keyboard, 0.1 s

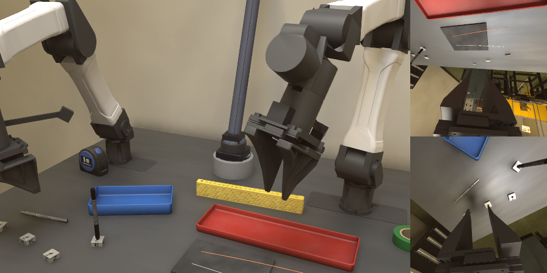R -318 355 699, 8 99 6, 67 -1 -74, 38. L 113 303 581, -40 86 -32, 71 7 -70, 29. Camera 456, 0 35 94, 100 0 0

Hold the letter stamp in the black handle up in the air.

R> d6 f3 s3 e3 l1 L> a8 r5 w13 k2 e2 j2 x8
